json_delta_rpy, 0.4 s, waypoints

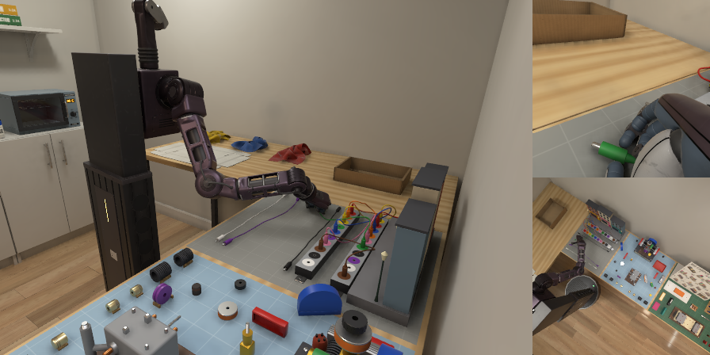R 312 -549 -2, 40 36 -85, 67 -74 0, 8, tips 15 24 90, 15 54 92, 5 36 62, -8 34 55, -18 33 50. Base. Camera -612 -1045 490, 74 58 -35, 63 -78 3

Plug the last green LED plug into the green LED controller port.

{"arm": {"position": {"x": -0.1, "y": -0.2, "z": -0.2}, "rotation": {"roll": -0.2, "pitch": 0.1, "yaw": -0.7}, "grip": 0.02, "thumb": {"thumb_x": -1.0, "thumb_y": 4.0, "thumb_z": 1.0}, "index": {"index_x": 0.0, "index_y": -5.0, "index_z": 0.0}, "middle": {"middle_x": 0.0, "middle_y": 0.1, "middle_z": -0.1}, "ring": {"ring_x": 0.0, "ring_y": 0.1, "ring_z": -1.4}, "little": {"little_x": 0.8, "little_y": 0.0, "little_z": -1.3}}, "base": {"forward": -0.4, "left": 0.0, "turn_left": 0.0}}
